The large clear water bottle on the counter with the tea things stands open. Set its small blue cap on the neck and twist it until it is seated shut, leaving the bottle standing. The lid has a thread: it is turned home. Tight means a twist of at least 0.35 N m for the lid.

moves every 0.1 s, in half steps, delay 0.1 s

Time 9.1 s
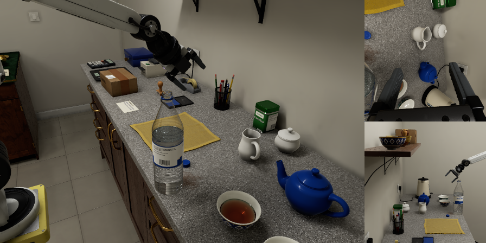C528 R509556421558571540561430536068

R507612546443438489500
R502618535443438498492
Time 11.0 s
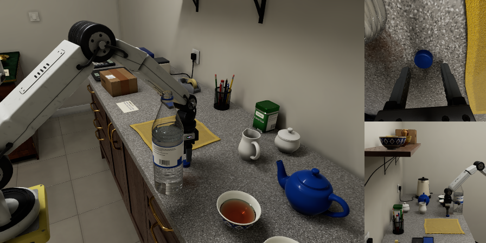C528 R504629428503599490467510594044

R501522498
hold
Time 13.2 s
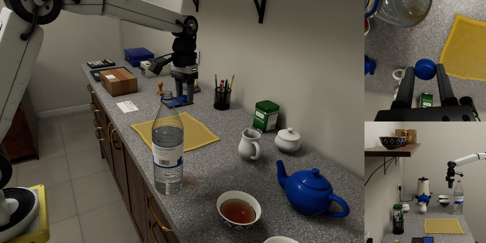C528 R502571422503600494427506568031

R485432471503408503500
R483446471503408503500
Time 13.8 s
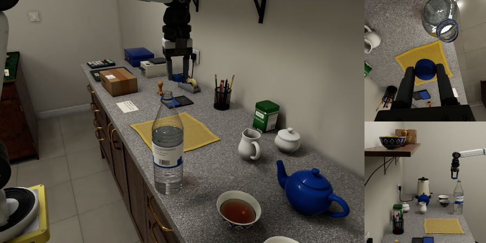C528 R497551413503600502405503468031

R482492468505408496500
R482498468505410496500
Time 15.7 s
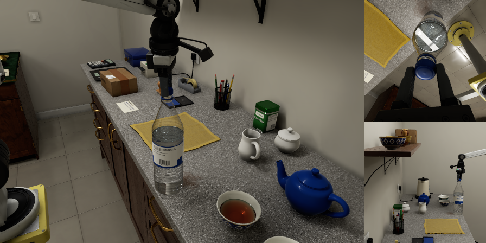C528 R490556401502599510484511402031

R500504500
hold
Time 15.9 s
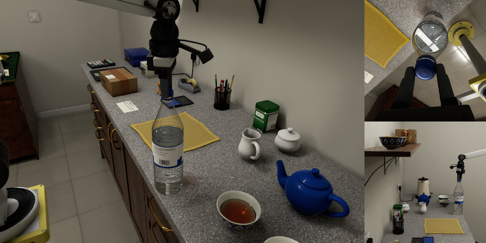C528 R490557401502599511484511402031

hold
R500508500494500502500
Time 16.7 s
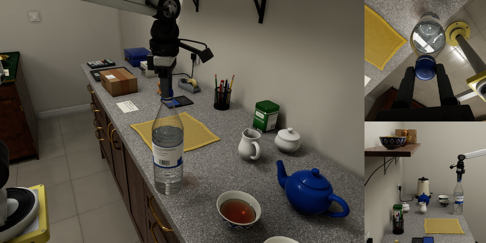C528 R490557401502600506483507402030

hold
R501500502506500500510
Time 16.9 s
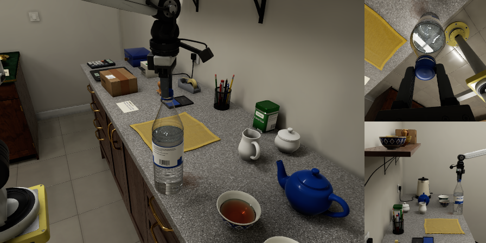C528 R490557401501600506484506401030

R501500502506500500509
hold
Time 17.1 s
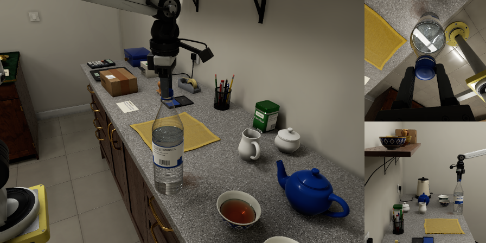C528 R490557401501600506484506401030

hold
R500500500500500500500
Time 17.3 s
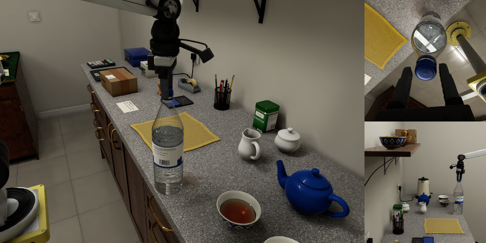C528 R490557401501600508484508402039

R500502500494500502500
R502502499490500503500
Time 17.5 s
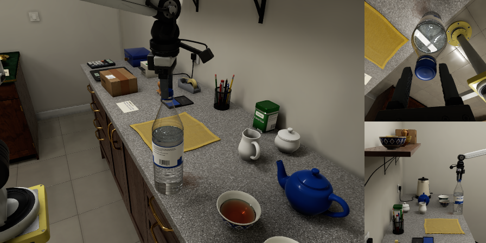C528 R490557401501600508484508402039

R502502499490500501500
hold
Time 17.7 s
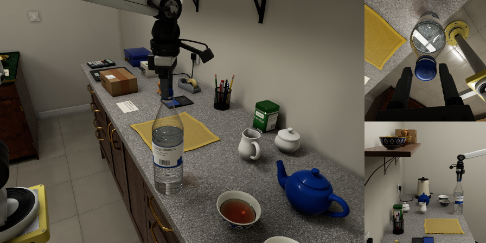C528 R490557401500600504484504401039

hold
hold
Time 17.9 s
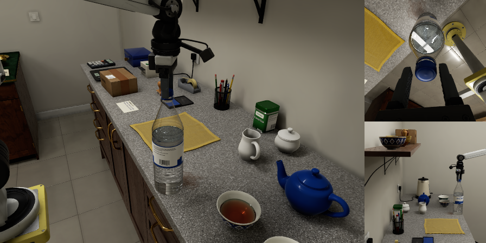C528 R491558401501600502484502401039

R500500500500500500461
hold
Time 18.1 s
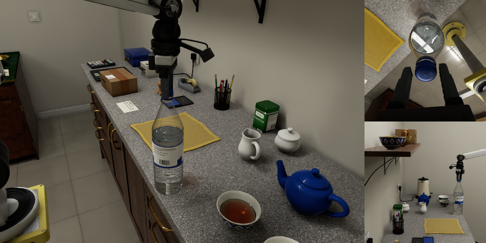C528 R491558401501600502484502401039

hold
hold
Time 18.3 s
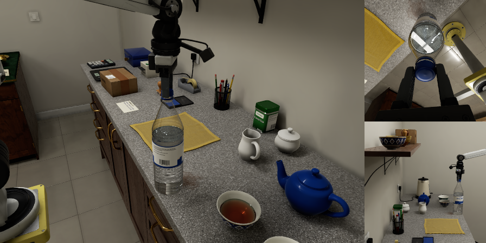C528 R491558401501600502484502401031

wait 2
R501502502501512502500
R501508502501538502500
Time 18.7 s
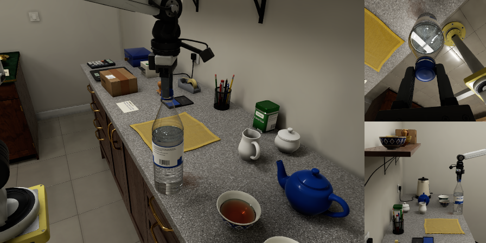C528 R491558401500600502483502401030

R500514500502560499500
R500520500502568499500
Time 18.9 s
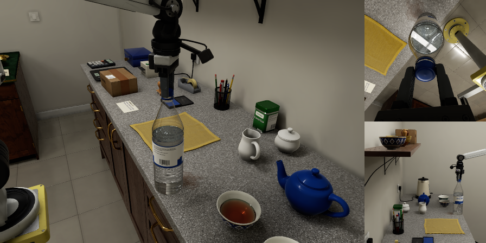C528 R491558401500600502473502404030

R501524502501570502500
R501528502501570502500
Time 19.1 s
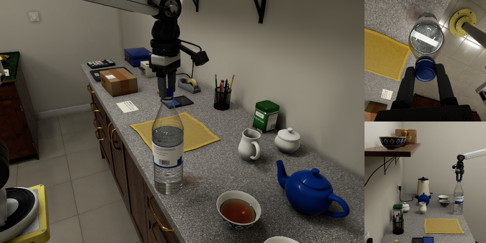C528 R491558401501600502451503413030

R501528502500570500500
R501528502500570500500
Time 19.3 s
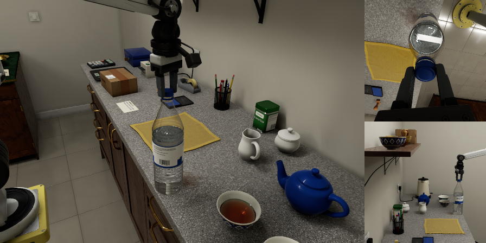C528 R491558401502600502427502432030

R501530502502572499500
R501530502502572499500
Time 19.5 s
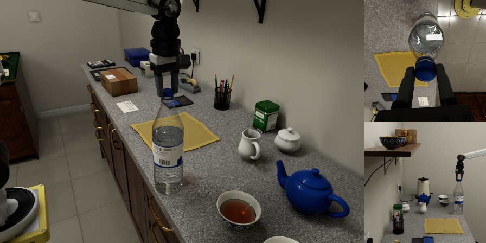C528 R491558401502600501412502452030

R501530502500570500500
R502530501500570500500
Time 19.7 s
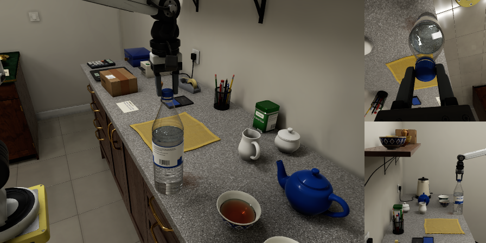C528 R491558401503600501403503475030

R502530501500570500500
R501530502500572500500
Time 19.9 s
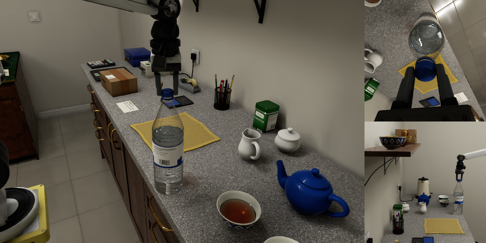C528 R491558401503600500400503499030

R501530502500572500500
R501530502500570500500
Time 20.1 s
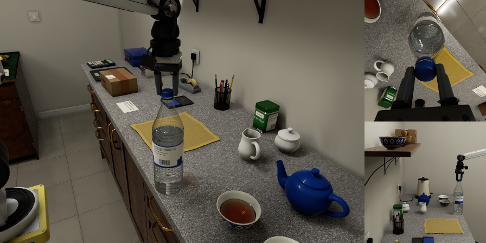C528 R491558401502600500402503518030

R502530501500570500500
R502530499500570500500
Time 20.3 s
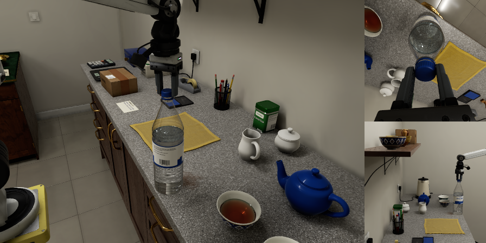C528 R491558401502600499412503547030

R500530500500570500500
R500530500500572500500
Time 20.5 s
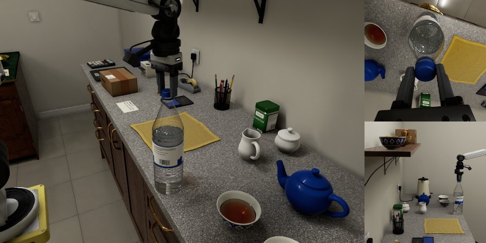C528 R491558401502600499426502567030

R500530500500572500500
R502530499500570500500
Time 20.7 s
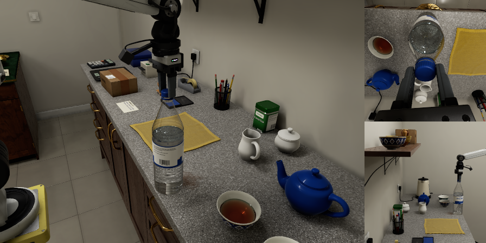C528 R491558401502600498440502580030

R502530499500570500500
R502532499500570500500
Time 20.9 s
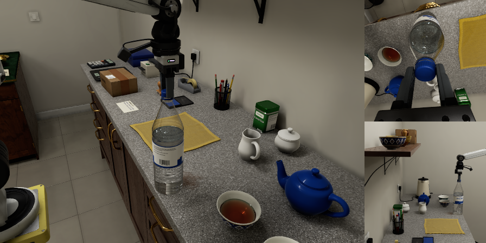C528 R490558401501600498461502592030

R502532499498572501500
R502530499498572501500
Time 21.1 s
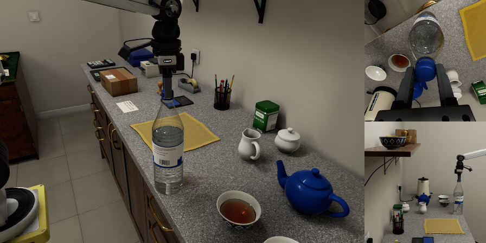C528 R490558401501600498485502599030

R500530500500570500500
R500530500500570500500
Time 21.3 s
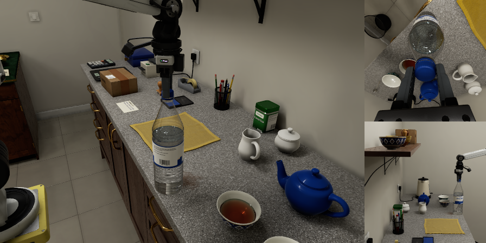C528 R491558401500600498516502599030

R500530500499570502500
R502530499499572502500
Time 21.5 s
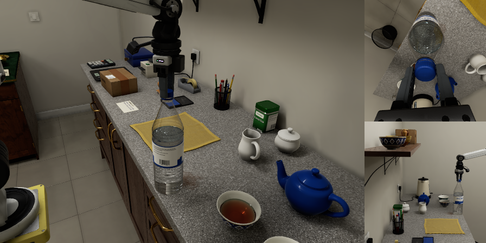C528 R490558401500600498540502592030

R500530500501572502500
R500530500501570502500
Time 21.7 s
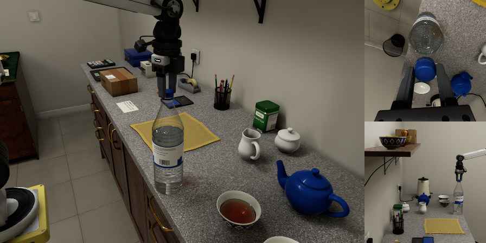C528 R491558401499600498562502579030

R500530500499570502500
R500530500499570502500
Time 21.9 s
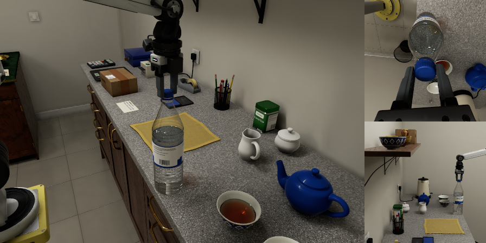C528 R490558401499600498579502562030

R500530500500566500500
R500530500500562500500
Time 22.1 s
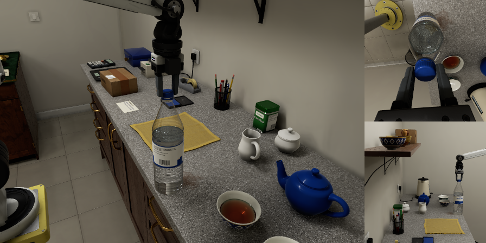C528 R490558401498600499591502541030

R500530500501554502500
R502530499501548502500
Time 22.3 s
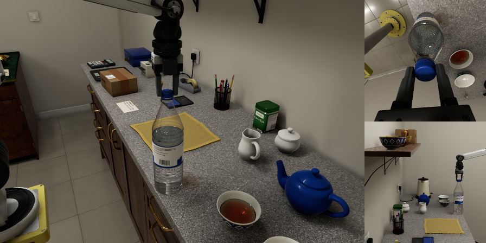C528 R490558401498600499598502521030

R500530500501544502500
R499528498501542502500
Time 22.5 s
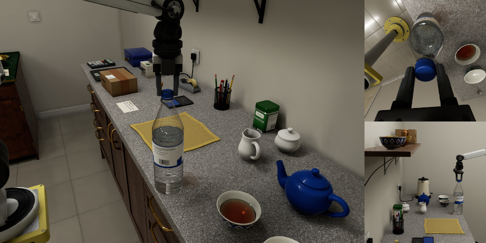C528 R490558401498600500600502510030

R499528498499538502500
R500500500500492500500
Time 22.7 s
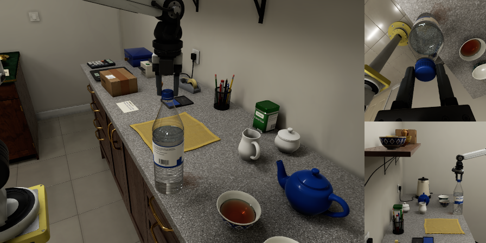C528 R491558401498600500600502493030

hold
hold
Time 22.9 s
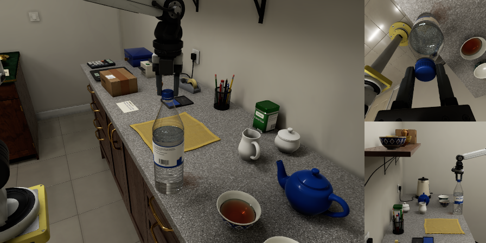C528 R491558401498600500600502498030

hold
hold
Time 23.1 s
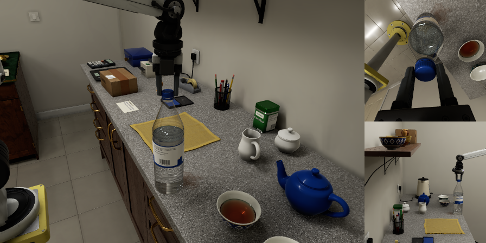C528 R491558401498600500600502500030

R500500500500500500516
hold
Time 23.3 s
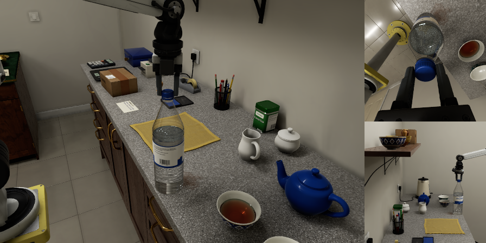C528 R491558401498600500600502500030

hold
hold
